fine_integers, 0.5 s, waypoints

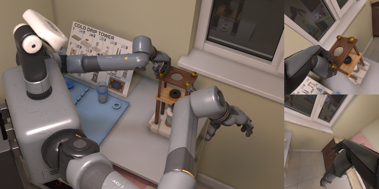R 541 -224 1396, 0 0 -100, 100 0 0, 96, tips 17 -13 122, 29 106 123, 6 107 125, -18 107 121. L 595 306 1160, -1 1 -100, -96 -28 0, 16, tips 18 -30 123, 25 -65 124, 6 -61 124, -13 -40 64. Base. Camera -14 -780 2315, 30 62 -72, 91 -40 3
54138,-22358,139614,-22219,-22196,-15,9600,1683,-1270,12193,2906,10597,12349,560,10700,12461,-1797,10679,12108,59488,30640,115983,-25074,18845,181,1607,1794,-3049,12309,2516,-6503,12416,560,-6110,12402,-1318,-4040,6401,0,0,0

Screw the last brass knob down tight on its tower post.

54192,-22344,139599,-22226,-22198,-5,9600,1682,-1266,12195,2905,10593,12351,560,10697,12462,-1797,10676,12109,59560,30686,116098,-12416,28827,348,97,1707,-3948,12108,2514,-5987,12345,560,-5565,12224,-1323,-4094,5881,-5,1,-1
